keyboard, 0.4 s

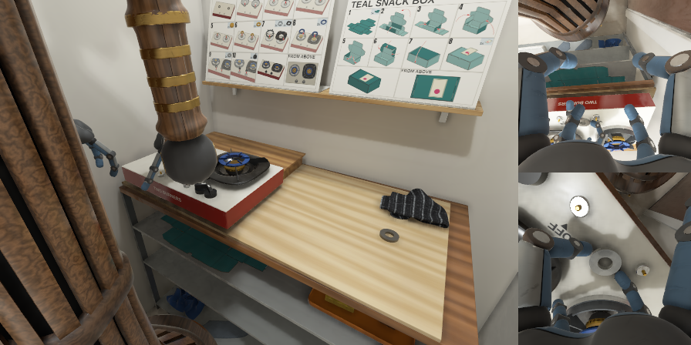R -302 456 854, 0 100 0, -83 0 56, 59, tips 0 -39 170, 143 0 160, 0 39 170, -140 0 163. L -530 379 711, 9 99 11, -99 10 -10, 120, tips 0 70 179, 69 0 179, 0 -69 179, -69 0 179. Base. Camera 1362, -1 47 88, 100 1 0

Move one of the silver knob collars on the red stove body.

R> f1 x11 thumb 0 5 -7 middle 0 -7 -8 ring -2 0 -1
